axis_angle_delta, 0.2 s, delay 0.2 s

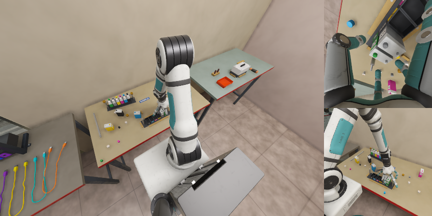R 449 -169 84, 1 -23 -97, 95 -31 9, 94, tips 0 -55 147, 113 -36 129, 32 45 147, -32 44 147, -113 -37 129. Base. Camera 3 147 861, 49 -31 -82, -53 -85 0

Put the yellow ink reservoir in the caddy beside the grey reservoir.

position: 0.0 0.0 0.3; gripper: 9.4; thumb: 0.0 0.0 0.0; index: 0.0 0.0 0.0; middle: 0.0 0.0 0.0; ring: 0.0 0.0 0.0; little: 0.0 0.0 0.0
base: 0.0 0.0 0.0
